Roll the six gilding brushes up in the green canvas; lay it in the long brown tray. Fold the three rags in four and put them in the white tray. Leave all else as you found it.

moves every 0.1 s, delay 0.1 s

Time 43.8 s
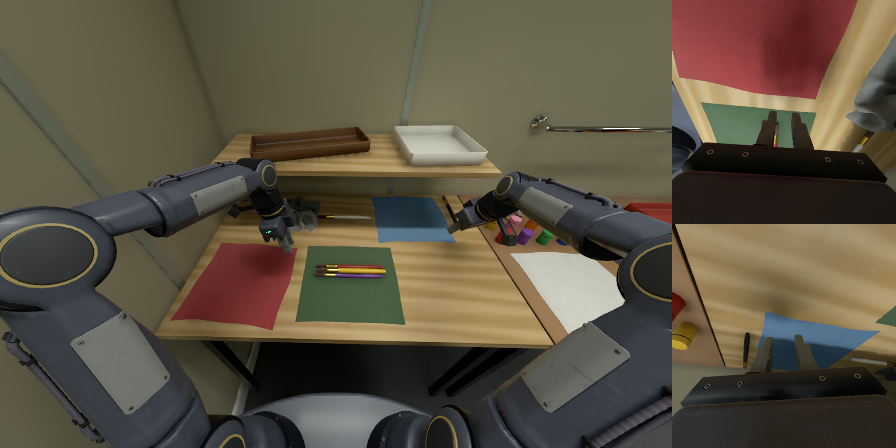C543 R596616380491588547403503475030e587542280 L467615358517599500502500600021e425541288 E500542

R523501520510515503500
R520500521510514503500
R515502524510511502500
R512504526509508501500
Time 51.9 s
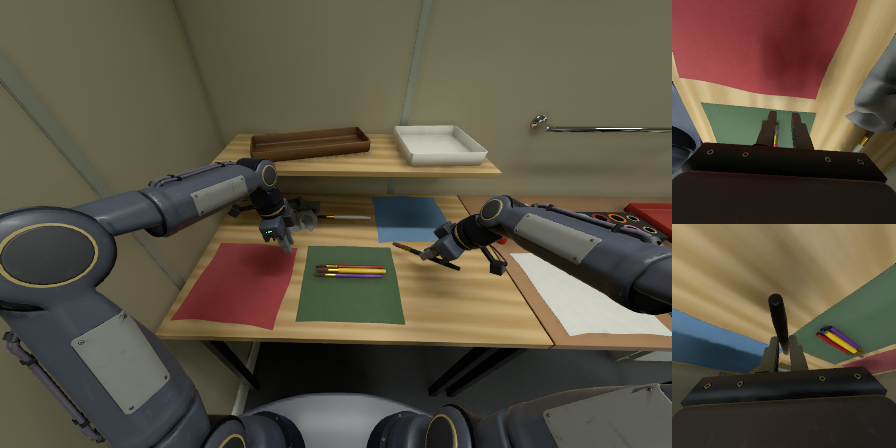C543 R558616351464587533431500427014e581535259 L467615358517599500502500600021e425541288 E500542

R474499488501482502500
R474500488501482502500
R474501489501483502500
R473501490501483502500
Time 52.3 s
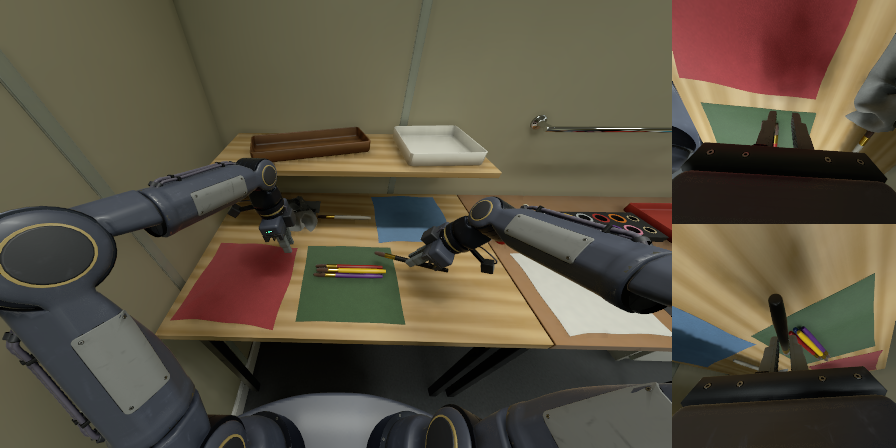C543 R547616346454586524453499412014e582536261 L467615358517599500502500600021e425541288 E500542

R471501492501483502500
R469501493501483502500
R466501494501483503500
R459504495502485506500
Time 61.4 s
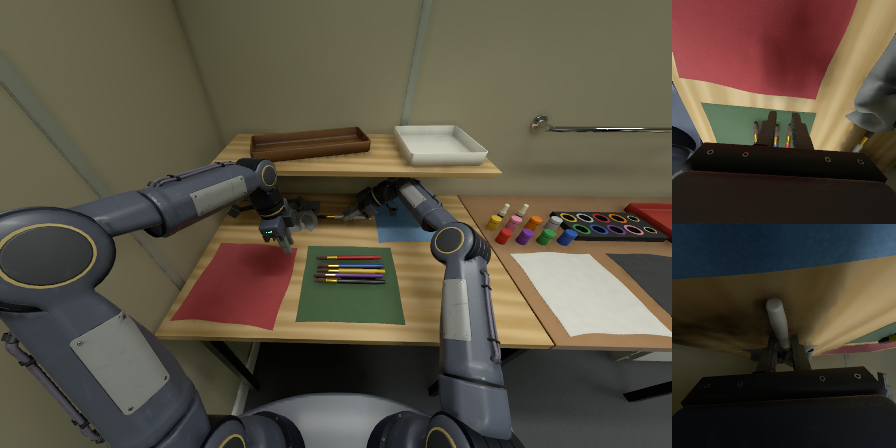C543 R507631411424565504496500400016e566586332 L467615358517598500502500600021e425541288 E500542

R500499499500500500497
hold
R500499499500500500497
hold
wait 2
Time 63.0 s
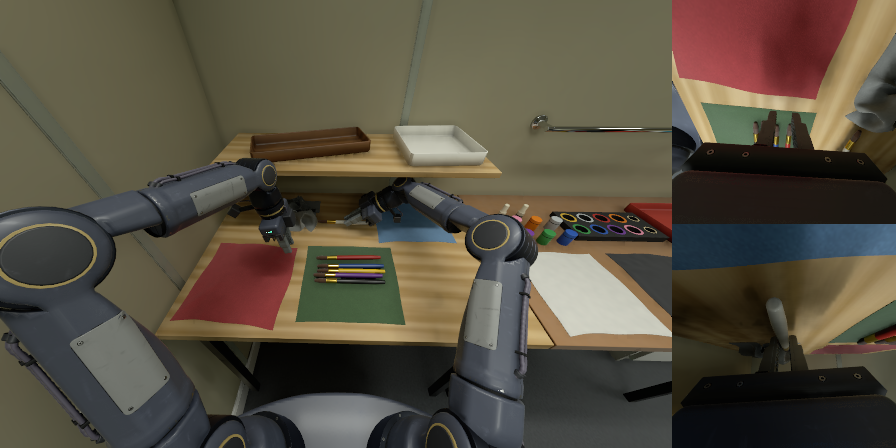C543 R508628398423564508495508400014e577574323 L467615358517598500502500600021e425541288 E500542

R502497462501499500500
R501497465
R501496464
R500495465499499500500
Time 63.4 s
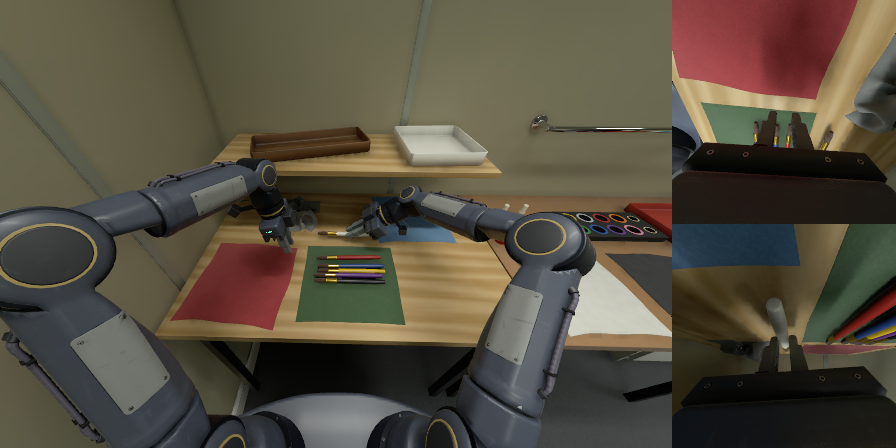C543 R509627381423564509496509401014e586561309 L467615358517598500502500600021e425541288 E500542

R500495465
R500494465497499500500e502483479
R500492464496499500500e501483479
R500492466496498500500
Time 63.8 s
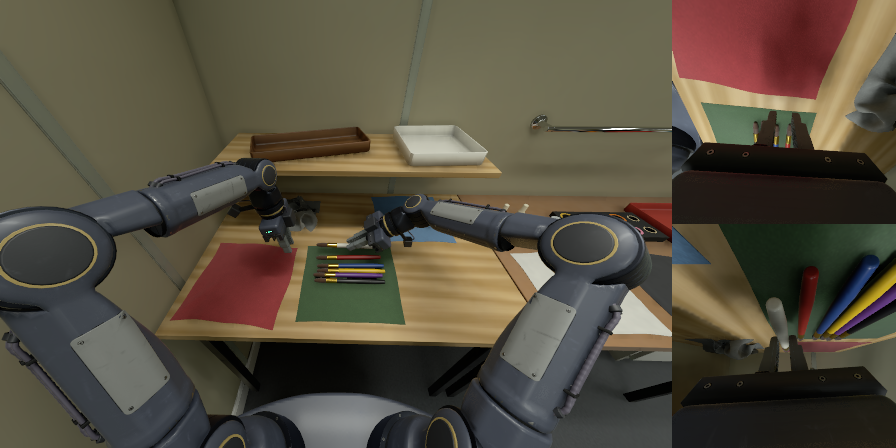C543 R509625366423564506497506400014e588554300 L467615358517598500502500600021e425541288 E500542

R500494466496498500500
R500497466497499500500
R500500467498500499500
R500502476
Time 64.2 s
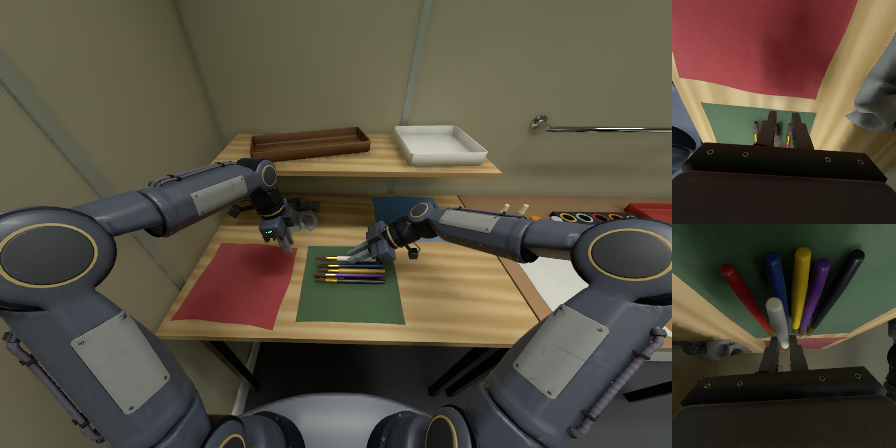C543 R509623352424564502498501400014e589549291 L467615358517598500502500600021e425541288 E500542

R500503486499499500500
R500505494
R500506497
R500505498
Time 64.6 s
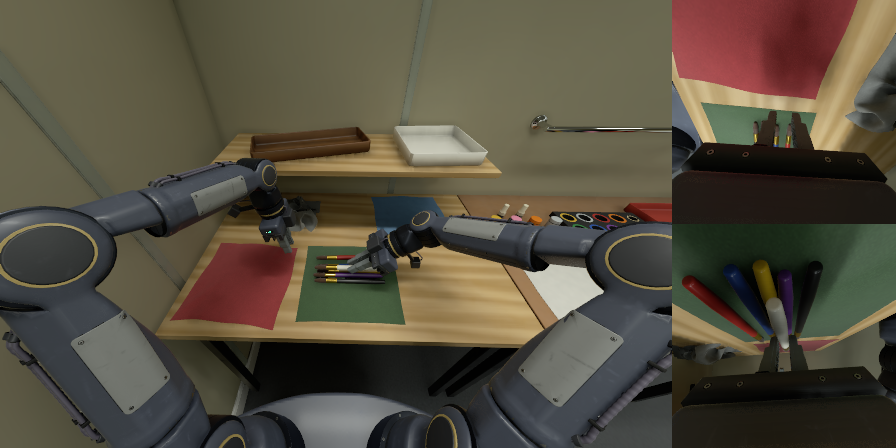C543 R509626348424564501499500400014e590548290 L467615358517598500502500600021e425541288 E500542

R500505499
R500504499
hold
R500500499
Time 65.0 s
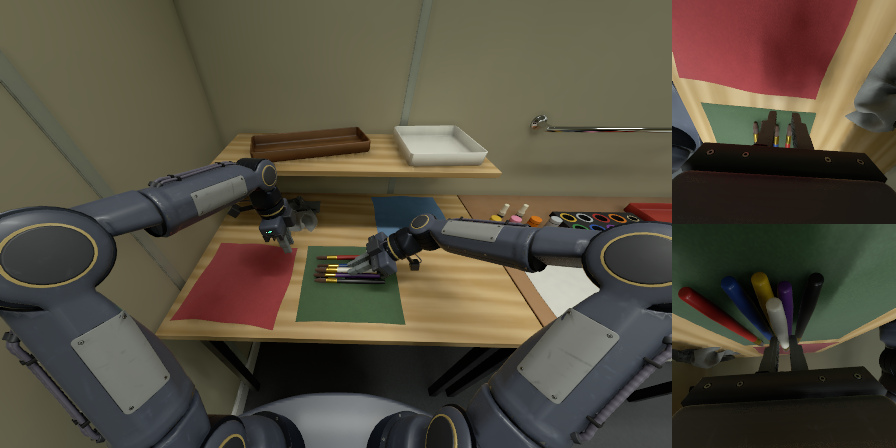C543 R509627348424564501499500400014e590549291 L467615358517598500502500600021e425541288 E500542

hold
hold
R500500499500500500506
hold
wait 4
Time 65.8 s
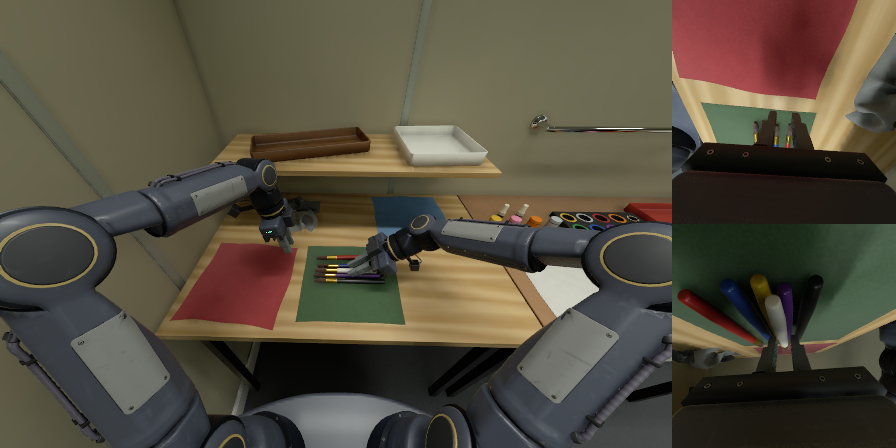C543 R509628348424564501499500400020e590549291 L467615358517598500502500600021e425541288 E500542

hold
hold
R500495499500500500503 L504502502500500501503
R500491499 L509504505500500502500
R501487499 L515507509500501503500
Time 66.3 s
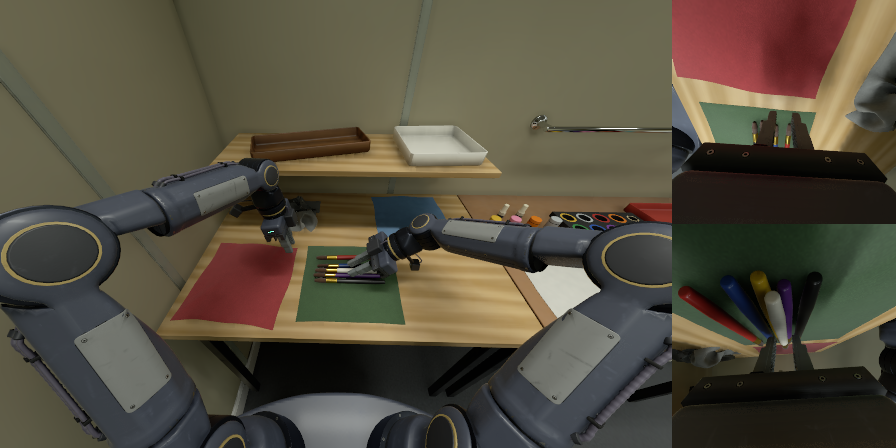C543 R510626348424564501499500400023e590548290 L469616359516599500502500600021e427542290 E500542

R502485499 L519510511500500504500
R504488500500500496500 L521511512501500504500
R506493501500500492500 L520510512501500505500
R510497504500500487500 L518510512501500505500
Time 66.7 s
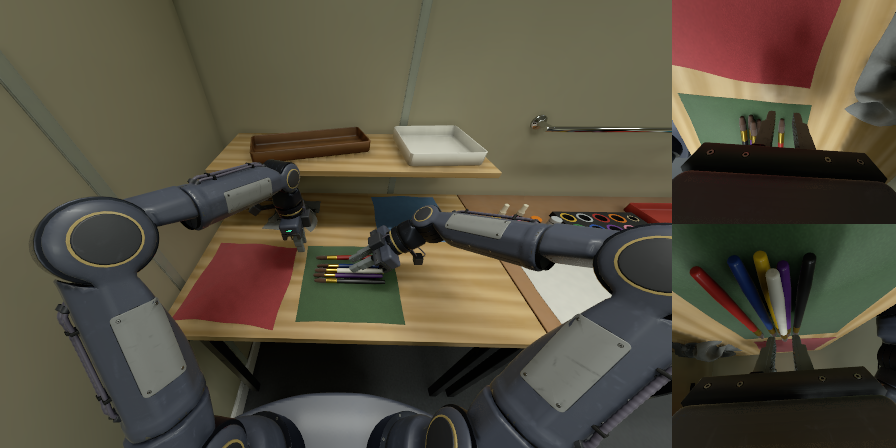C543 R511621349427569501499500400023e588545286 L478621364509600500502500600024e433545299 E500542

R515499506500500484500 L516509511500500505500
R519500510500501482500 L514509509500500505500
R522500513500501481500 L511508507501500505500
R523500515500500481500 L508508506501500503500
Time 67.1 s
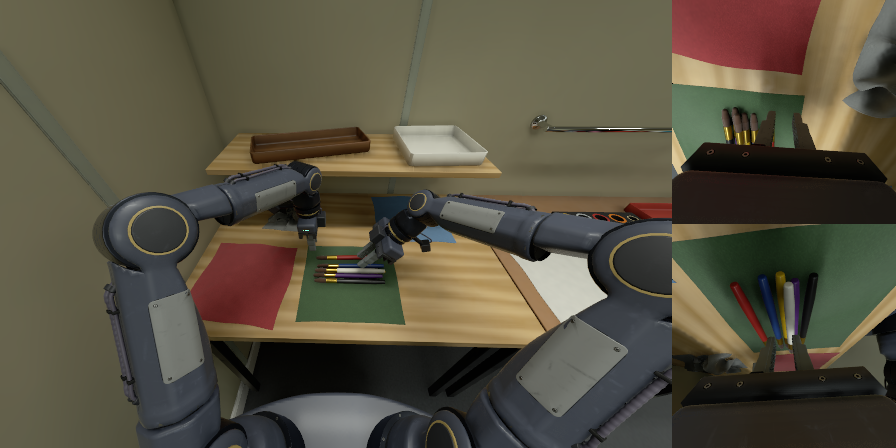C543 R519621353447585501498500400023e582543286 L484625369502600500502500600024e440548305 E500542

R524500516499500481500 L506507506500500502500
R523501517499501481500 L505507505500500501500
R521502518500500481500 L505506503
R517501518500500481500 L503506502
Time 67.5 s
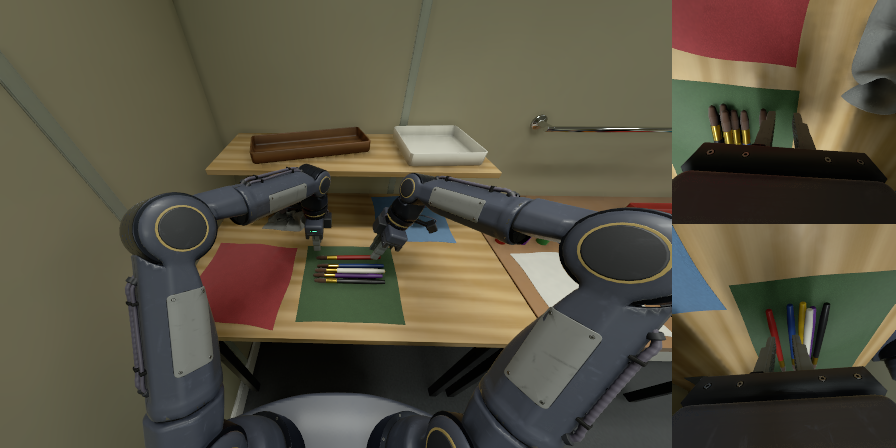C543 R529622360472596501498500400023e577543292 L486628371500600500502500600024e443550308 E500542

R513503518500501483500 L501505501
R509509519500500485500 L500505500
R508515519500500487500 L500505499
R504516513500500491500 L500505499
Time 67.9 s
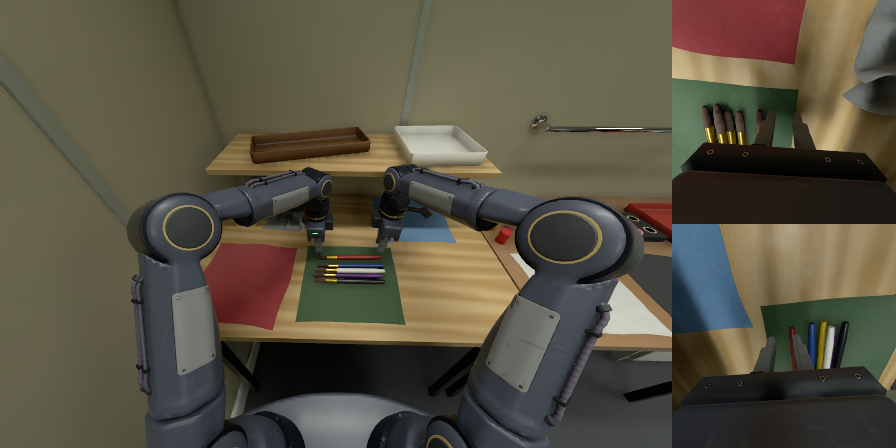C543 R533625368493600500498500400023e572545298 L487630372500600500502500600024e444551309 E500542

R501515505500500494500 L500505499
R500513501 L500504499
R500510499 L500504499
R500508499 L500503499
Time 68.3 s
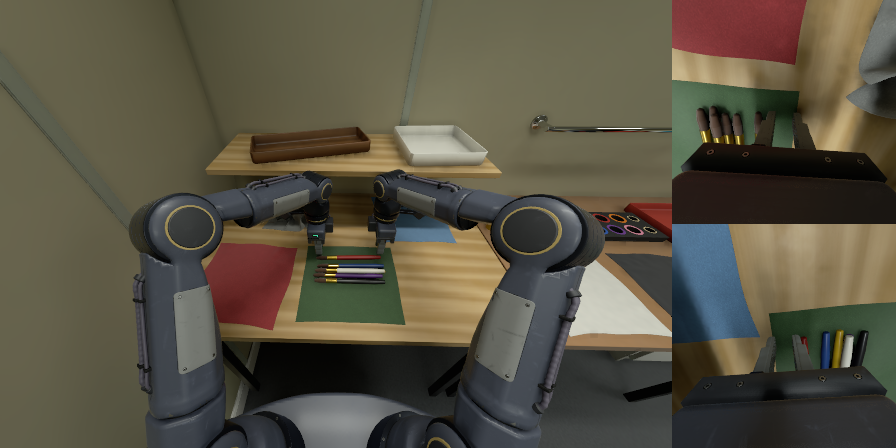C543 R534631370500600500497500400023e568548304 L487632372500600500502500600024e444551309 E500542

R500505499 L499503499
R500503499
L500501499
L500501500500500500497
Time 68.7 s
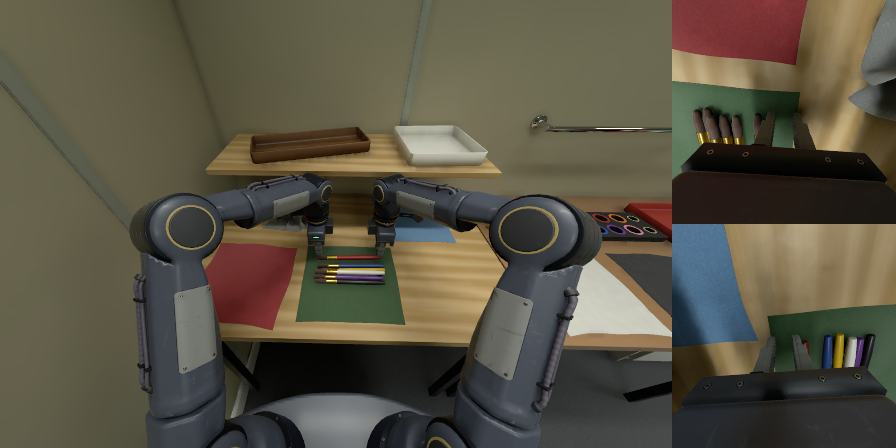C543 R534633370500600500497500400023e568549304 L487634372500600500502500600024e444552310 E500542

L500501499500500500496
L500501499500500500509
hold
hold
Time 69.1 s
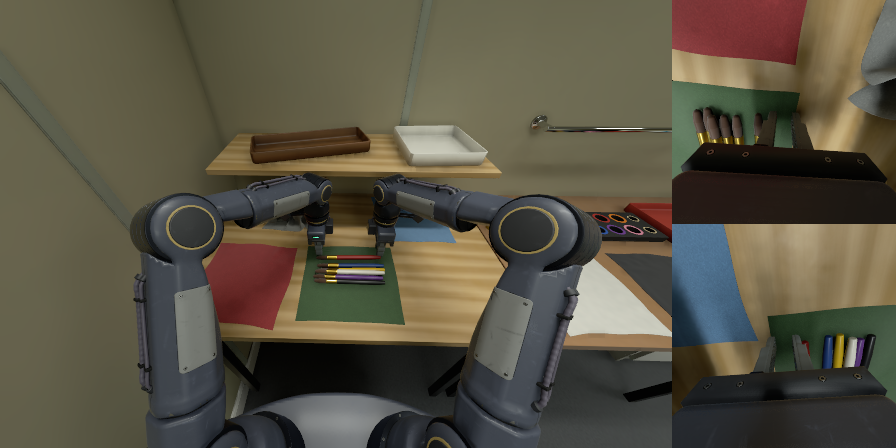C543 R534633370500600500497500400022e568549304 L487634372500600500502500600020e444552310 E500542

hold
hold
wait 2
R500500499500500500497 L500501499500500500497
L500501498
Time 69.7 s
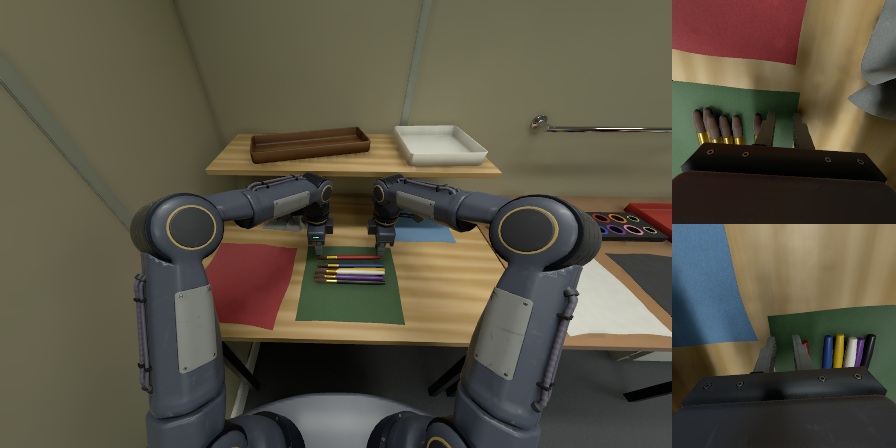C543 R534633370500600500497500400022e568549304 L487633372500600500502500600023e444552310 E500542

R500500498
L500501497500500500497
R499500497500500500497
L500501497500500500497
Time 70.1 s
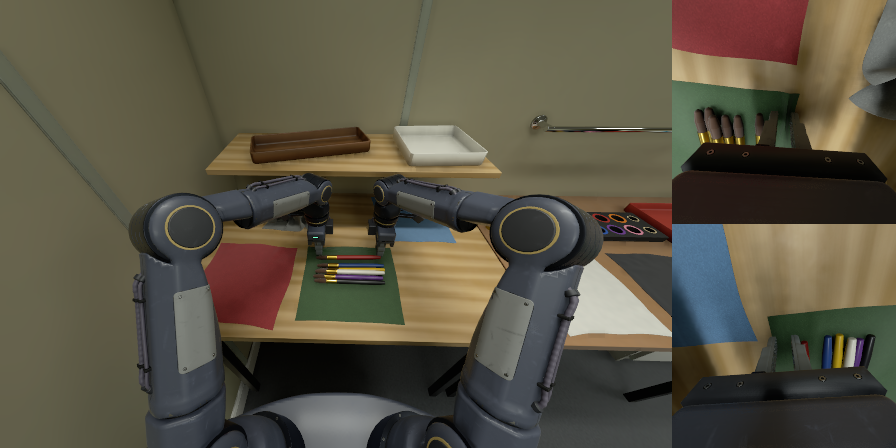C543 R534633370500600500497500400017e568549304 L487634371500600500502500600017e444551309 E500542

R500500497500500500497
L499501498500500500497
R500500498500500500497 L499501497
R500500498 L500501497500500500497
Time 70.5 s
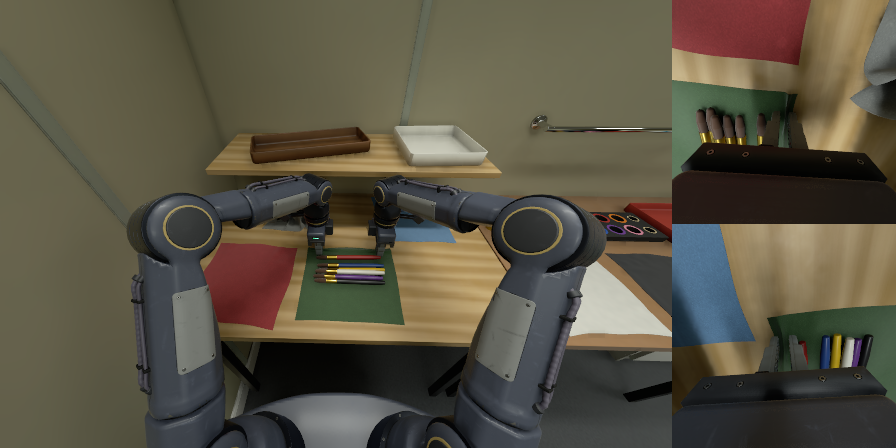C543 R534633369500600500497500400011e568548304 L487634371500600501502499600011e443551309 E500542

R500500498500500500497 L500501497
R500500498 L500501498499500500497
R500500498500500500497 L500501497
R500500498
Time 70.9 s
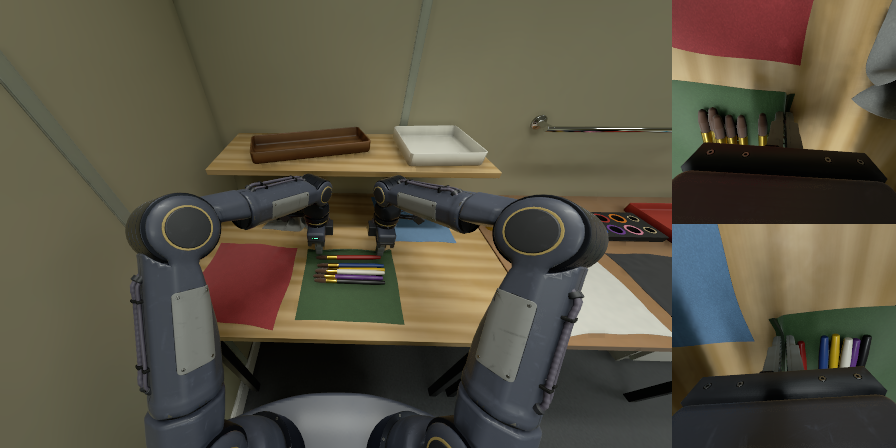C543 R534633369500600500497500400002e568548303 L487634370500600500502500600002e443551309 E500542

hold
hold
R500498498501500500497 L500499497501500500497
R500496496503500500500 L500497496503500500500
R499493494505500500500 L499494494505500500500
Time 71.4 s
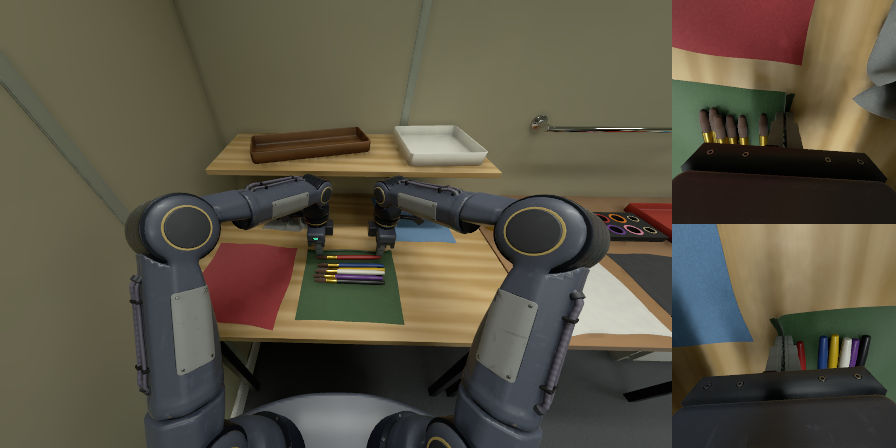C543 R534633368500600501497501400001e569547302 L487633369500600501502499600002e443550308 E500542

R499491493506500500504 L500491493506500500504
R500490493507500500500 L500489492507500500500
R500490492508500500500 L500489492508500500500
R500490491508500500500 L500490492508500500500
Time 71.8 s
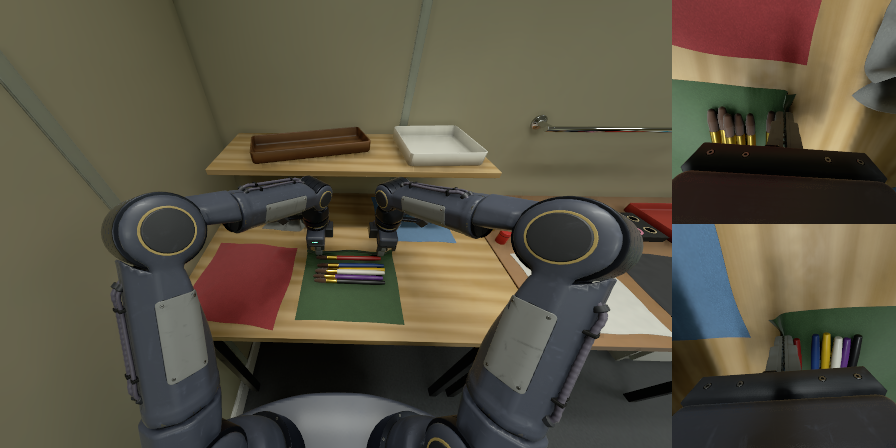C543 R534630366500599511497511401001e570543294 L487630367500599511502489599002e441545301 E500542

R500490491508500500500 L500491491507500500500
R500490491508500500500 L499491491508500500500
R499491491508500500500 L500491491508500500500
R499491491508500500500 L500491490508500500500
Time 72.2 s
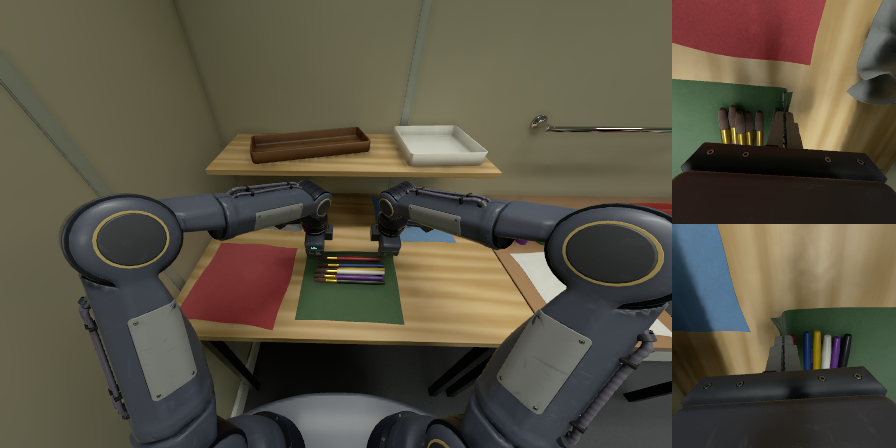C543 R534626362500597523497523403001e572539286 L487626363500598522502478597002e439540293 E500542

R500491491508500500500 L500492490508500500500
R500491490508500500500 L500491490508500500500
R500491490508500500500 L500491491508500501500
R500492490508500499500 L500491491508500501500
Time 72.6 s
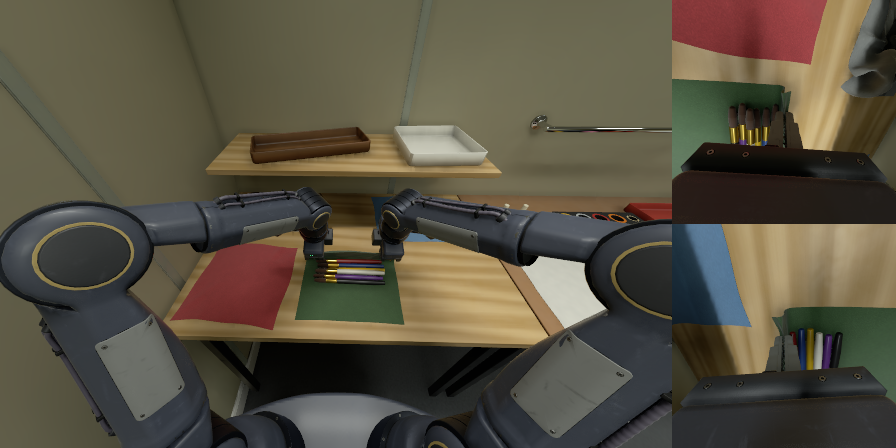C543 R534622358500594534497534406001e574536277 L487622360500594534502466594002e437537286 E500542

R500492490507500500500 L499492490508500500500
R500492490507500500500 L500492490508500499500
R500492491507500500500 L500492491507500500500
R500494492506500500500 L500493492506500500500
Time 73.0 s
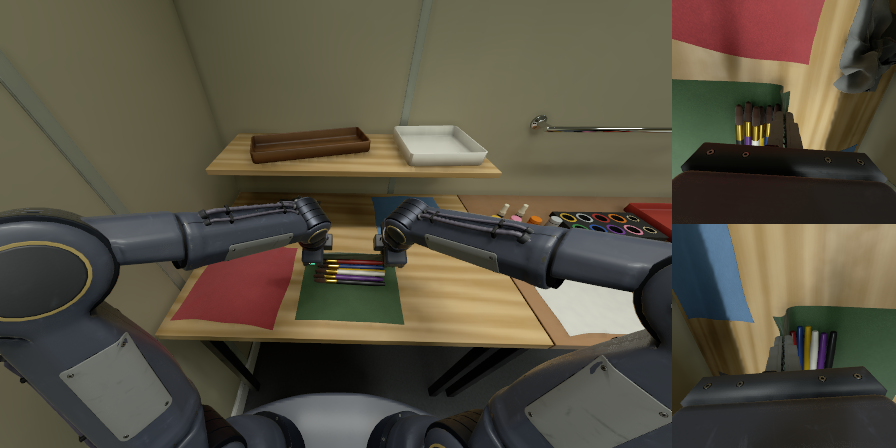C543 R534619355500590543497543410001e575535271 L487620356500590543502457590002e436535280 E500542

R500495494505500500500 L500495494504500500500
R500496496503500500500 L500496496503500500500
R500497497502500500500 L499498497502500500500
hold
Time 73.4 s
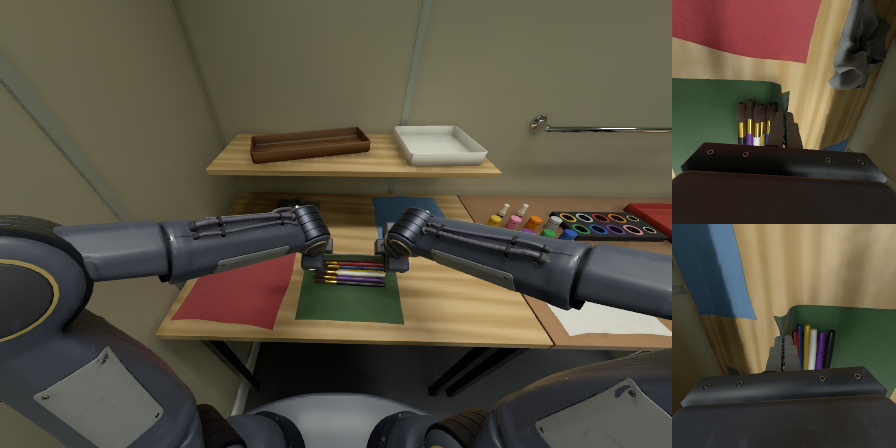C543 R534617353500587549497549413001e576534265 L487617354500587550502450587002e435534276 E500542

hold
hold
L500499499
hold
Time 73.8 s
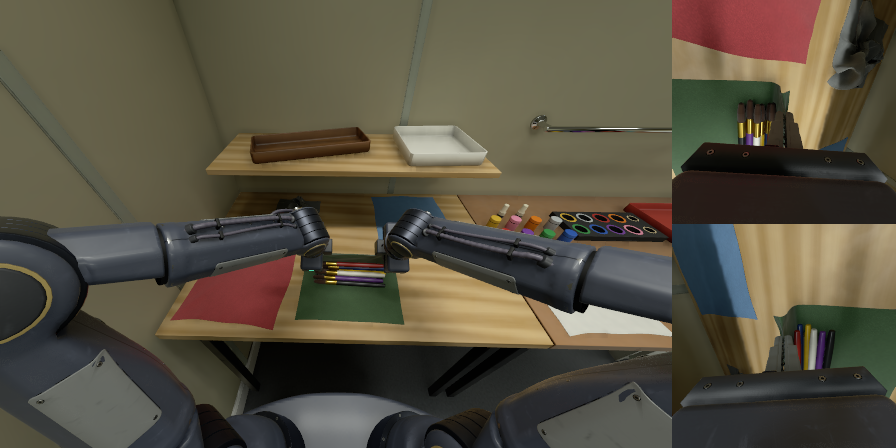C543 R534617352500587550497550413001e576534265 L487617354500587550502450587002e434534276 E500542

hold
hold
R500498497501500500500 L500498497501500500500
R500496495503500500500 L500496495503500500500
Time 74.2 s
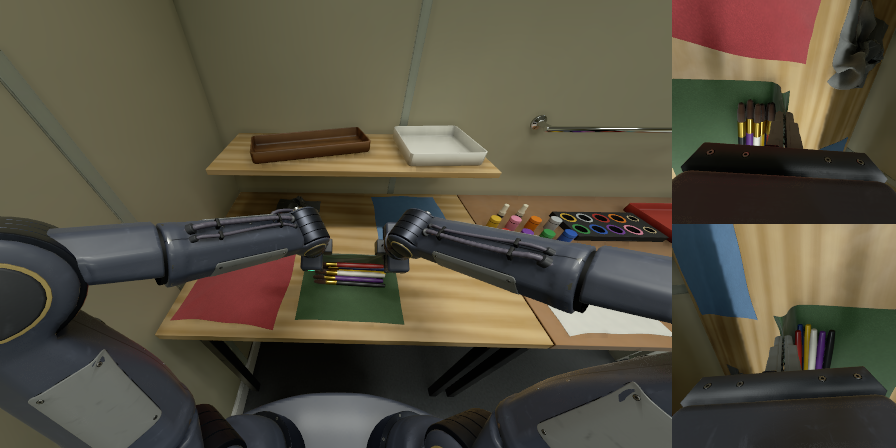C543 R534617352500587550497550413001e576534265 L487617354500587550502450587002e434534276 E500542

R499495492504500500500 L500495492504500500500
R499495490505500500500 L500495490505500500500
R500496489505500500500 L500496489505500500500
R500497488506500500500 L500497488506501500500
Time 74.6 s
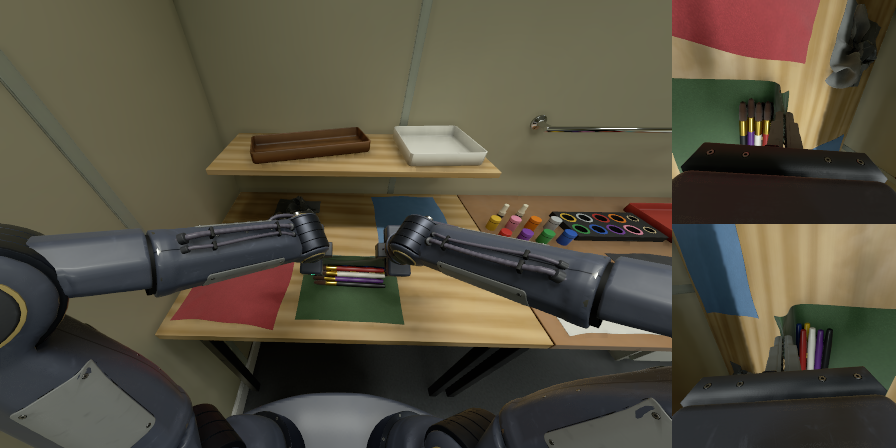C543 R534615349500583555497555417001e578534259 L487615350500583555502445583002e433533271 E500542

R500500488506500500500 L500501488506500500500
R500503488506500500500 L499503488506500500500
R500505488505500500500 L500505488505500501500
R500506488505500500500 L500506488505500500500
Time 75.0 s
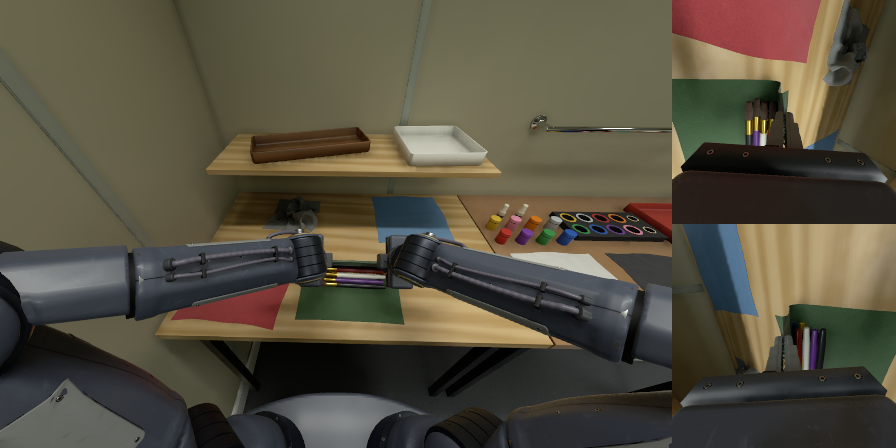C543 R534616345500578562497562422001e579534254 L487616346500578562502438578002e432533268 E500542

R499506489505500500500 L500507489505500500500
R499507489505500500500 L500507489505500500500
R500507490504500500500 L500506490504500500500
R500507491503500500500 L500506491503500500500
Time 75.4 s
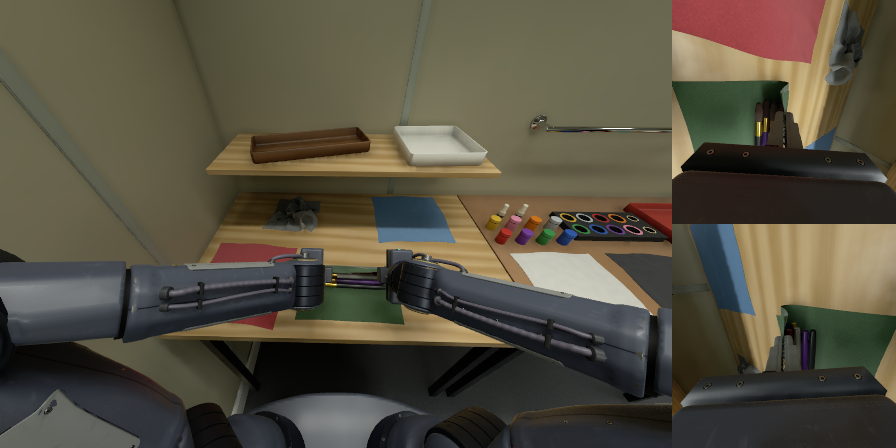C543 R534619341500574567497567426001e580535252 L487619342500574567502433574002e432532267 E500542

R500506492503500500500 L500506493503500500500
R500505494 L500505495
R500503496502500500500 L500504496502500500500
R500502497 L500502497
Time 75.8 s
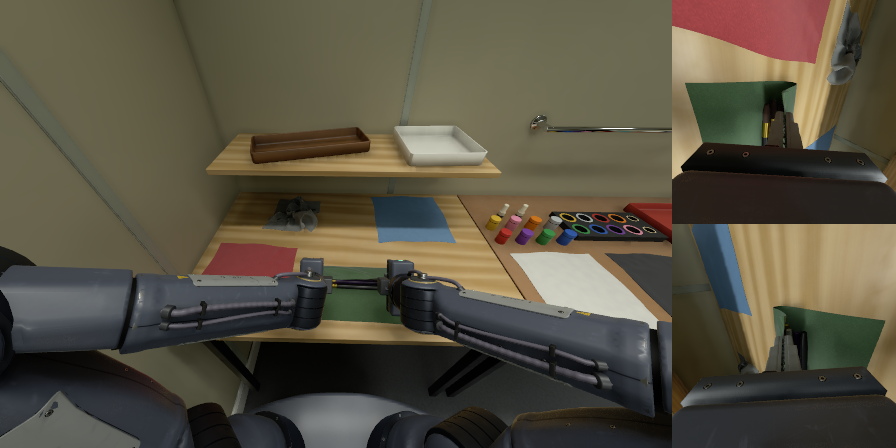C543 R534622337500571570497570429001e580535252 L487622339499571570502430571002e433532268 E500542

hold
hold
hold
hold
hold
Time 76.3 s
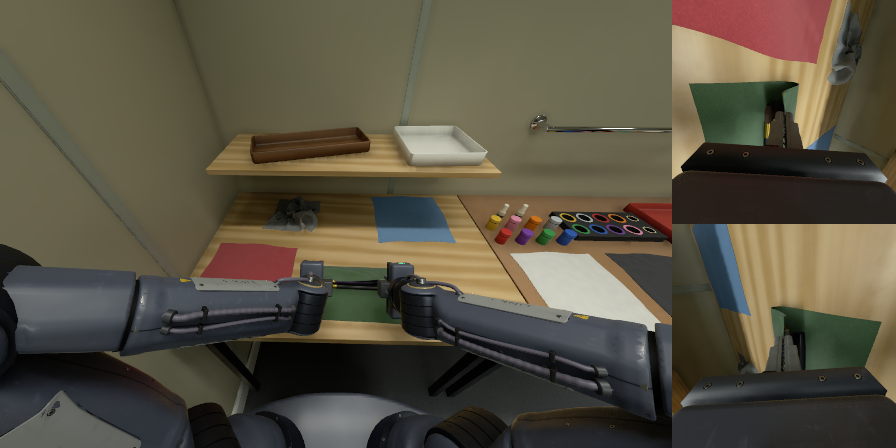C543 R534622337500571571497571429001e580535252 L487622338500571571502429571002e433532268 E500542

R500501499 L500501499
R500502498 L500502498
R500504498 L499504497
R500506497 L499506497
R500506497 L500507497
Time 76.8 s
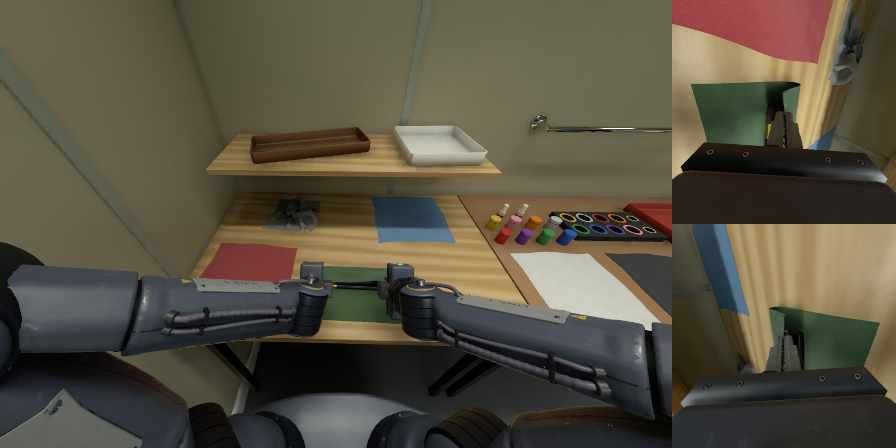C543 R534624337500571571497571429001e580535253 L487624338500571571502429571002e434532268 E500542

R500506497 L500506497
R500505497 L500505497
R500504497 L500504498
R500502498 L500502498
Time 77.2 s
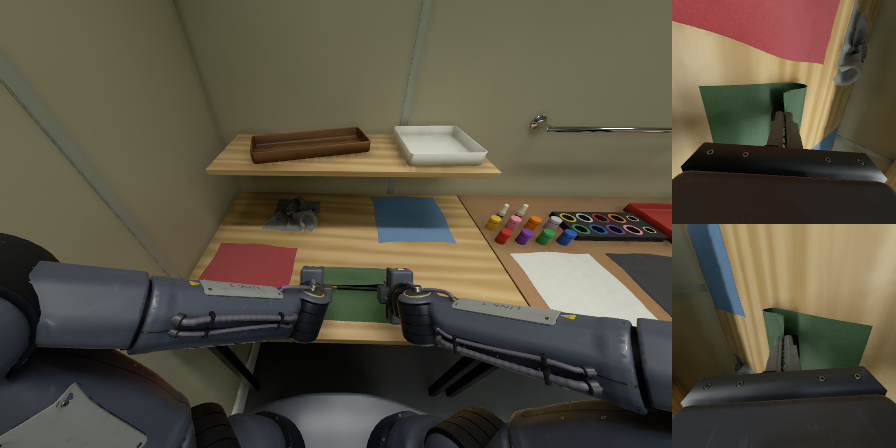C543 R534626336500571571497571430001e579534255 L487626337500571571503429571002e436532270 E500542

R500501499 L500501498
hold
R499500499
hold
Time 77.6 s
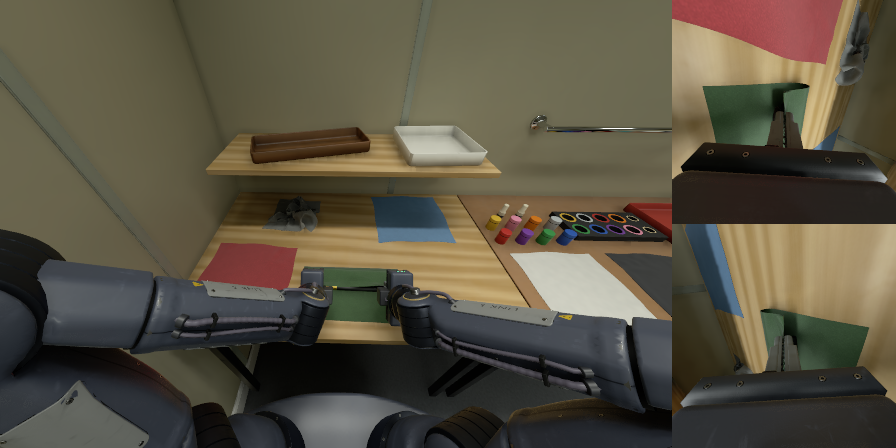C543 R534627335500571571497571429001e579534255 L487627336500571571502429571002e436532270 E500542

hold
R500499499500500500513 L499500500500500500513
hold
L500499499
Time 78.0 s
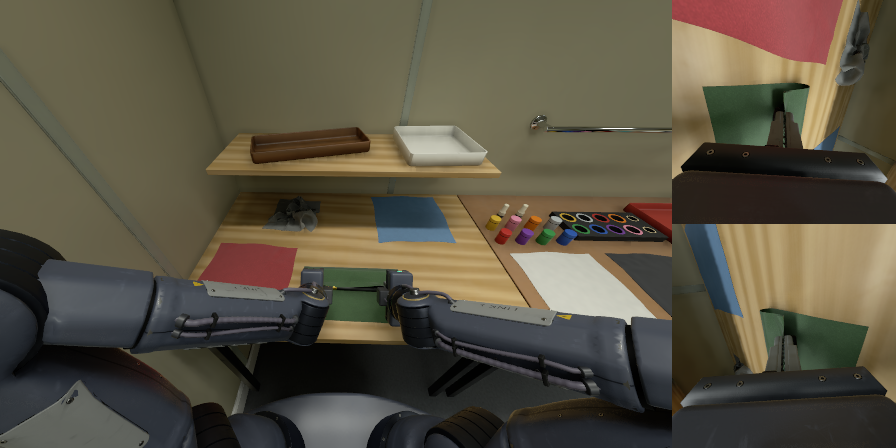C543 R534627335500571571497571429001e579534255 L487627337500571571502429571002e436532270 E500542

L500499499
hold
hold
hold
